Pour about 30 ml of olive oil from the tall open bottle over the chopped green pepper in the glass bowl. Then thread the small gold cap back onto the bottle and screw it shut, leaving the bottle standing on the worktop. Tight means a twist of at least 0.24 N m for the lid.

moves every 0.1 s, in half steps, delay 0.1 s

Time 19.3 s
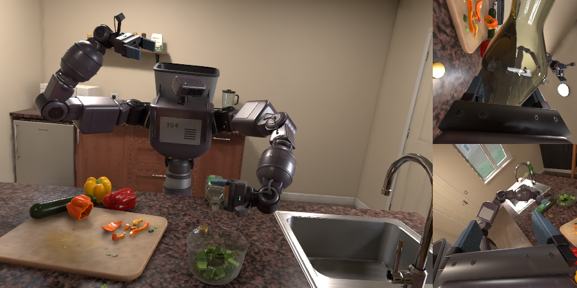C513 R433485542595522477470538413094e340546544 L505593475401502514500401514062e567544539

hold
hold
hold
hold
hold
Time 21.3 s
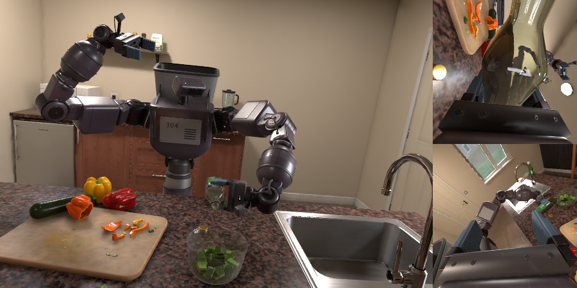C513 R433485542595522477470538413094e340546544 L504593475401503514500402518062e567544539

L502498511469500499500
L502492523467498500500
L505486539465498498500
L506484557465498498500
L506482564463496497500e553460547
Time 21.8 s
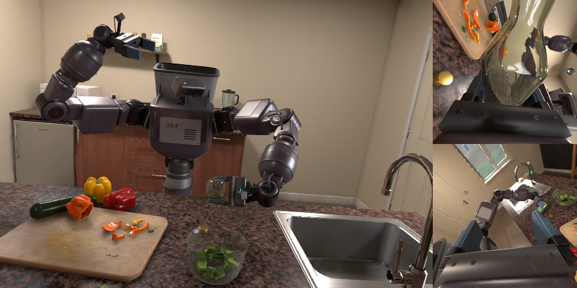C513 R433485542595521477470538412094e340546544 L505592481401509510497413549062e572540543

L506480567465496498500e552462551
L507478569466498497500e553470554
L506480571466498497500e552472559
L507480569463496497500e550478559
L508478568463496497500e548486561
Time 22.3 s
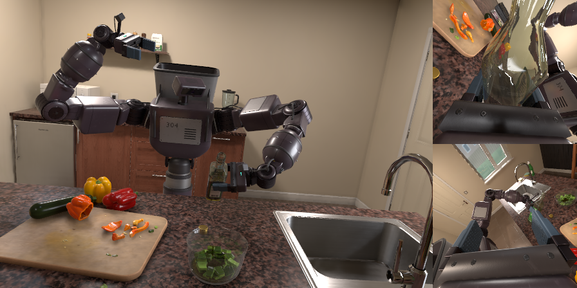C513 R433485542595522477470538413094e340546544 L506588499401515502491435576062e586531557

L507478569465496498500e548488565
L505478568465496498500e542488564
L505480568465498498500
L505480568463498497500
L506480567463496497500
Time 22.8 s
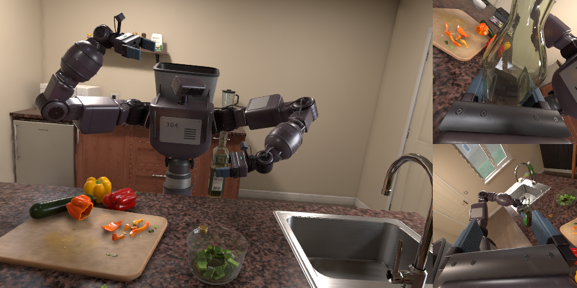C513 R433485542595521477470538413094e340546544 L507583517402518492486466593062e598528575

L506480567465496498500
L505488561468498498500
L505502551472498498500
L503524535481498500500
L502542523488498499500e503518499
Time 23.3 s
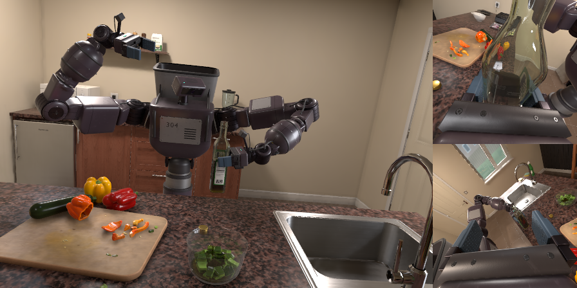C513 R433485542595522477470538413094e340546544 L509582533403517483482496598062e607530592

L501552513494500501500e498518482
L499550504
L500540500
L500526500
L500514500
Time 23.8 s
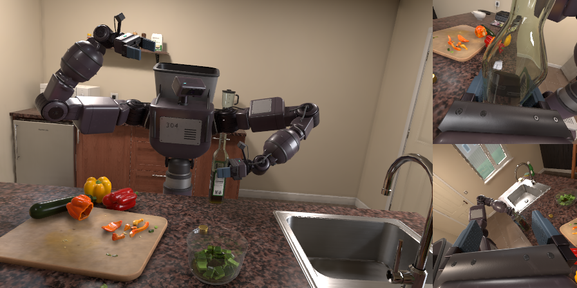C513 R433485542595522477470538413094e340546544 L509594535403517482482500598062e607535588

L500506500
hold
hold
hold
hold
